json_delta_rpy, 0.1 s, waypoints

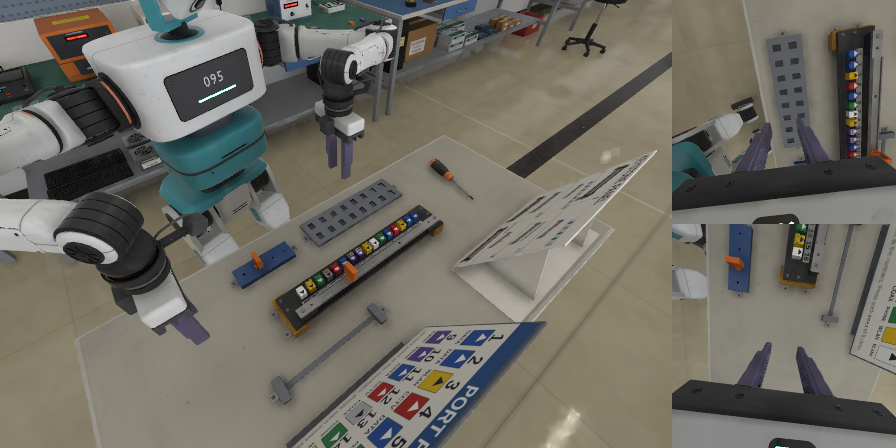R 453 -342 177, 0 0 -100, 97 -22 0, 46. L 378 149 166, 0 0 -100, 97 -22 0, 46. Base. Camera 778 -339 679, -42 49 -76, 77 63 -1

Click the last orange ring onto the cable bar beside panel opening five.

{"right": {"position": {"x": -18.2, "y": -40.8, "z": 0.0}, "rotation": {"roll": -0.3, "pitch": 0.1, "yaw": -0.4}}, "left": {"position": {"x": -5.5, "y": -56.3, "z": 0.0}, "rotation": {"roll": -0.4, "pitch": -0.1, "yaw": 0.3}}, "base": {"forward": 0.3, "left": 0.0, "turn_left": 0.0}}
